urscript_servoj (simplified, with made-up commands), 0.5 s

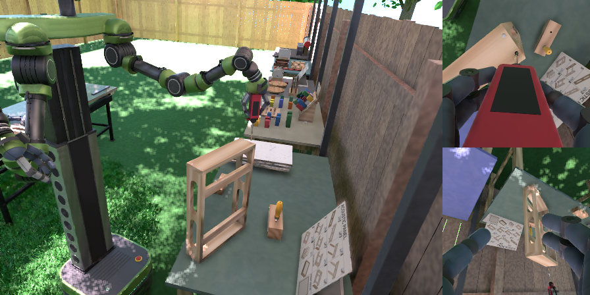R joints 53 26 129 38 -108 -153, 449 -476 1371, 39 42 -82, -77 63 -5, 55, tips 0 -37 145, 12 35 146, -12 36 147. L joints -1 71 53 -22 -90 -150, 811 244 1424, 0 -1 -100, 81 58 0, 35, tips 0 25 143, 12 -27 146, -12 -26 146. Torso joints 831. Base. Camera 1229 -900 1867, -39 80 -46, 88 47 6
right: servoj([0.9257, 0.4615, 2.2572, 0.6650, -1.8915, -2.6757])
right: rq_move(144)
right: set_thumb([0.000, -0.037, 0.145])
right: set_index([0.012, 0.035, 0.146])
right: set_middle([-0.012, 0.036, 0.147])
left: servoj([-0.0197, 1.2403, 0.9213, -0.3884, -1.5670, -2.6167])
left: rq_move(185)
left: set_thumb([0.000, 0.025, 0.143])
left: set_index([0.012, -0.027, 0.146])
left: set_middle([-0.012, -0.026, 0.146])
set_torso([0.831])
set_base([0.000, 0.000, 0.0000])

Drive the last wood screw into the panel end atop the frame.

right: servoj([0.9191, 0.4652, 2.2541, 0.6589, -1.8918, -2.6739])
right: rq_move(143)
right: set_thumb([0.000, -0.036, 0.145])
left: servoj([-0.0184, 1.2248, 0.8996, -0.3845, -1.5451, -2.6143])
left: rq_move(215)
left: set_thumb([0.000, -0.016, 0.121])
left: set_index([0.012, 0.009, 0.132])
left: set_middle([-0.012, 0.009, 0.131])
set_base([0.000, 0.000, -0.0001])
